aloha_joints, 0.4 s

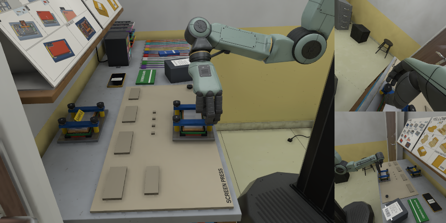R joints 21 8 97 40 -105 -85, 502 -24 75, 1 2 -100, 25 97 2, 31, tips 12 30 148, 30 80 150, 8 80 150, -13 48 79. Torso joints 731. Base. Camera 852 603 504, -28 -82 -50, -94 34 -3
[0.359, 0.146, 1.692, 0.695, -1.841, -1.484, 0.27, 0.012, 0.030, 0.148, 0.030, 0.080, 0.150, 0.008, 0.080, 0.150, -0.013, 0.048, 0.079, 0.731, 0.000, 0.000, 0.000]

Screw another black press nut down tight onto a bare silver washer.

[0.361, 0.143, 1.696, 0.690, -1.846, -1.485, 0.26, 0.019, 0.031, 0.149, 0.030, 0.080, 0.150, 0.008, 0.080, 0.150, -0.013, 0.048, 0.080, 0.731, 0.000, 0.000, 0.000]
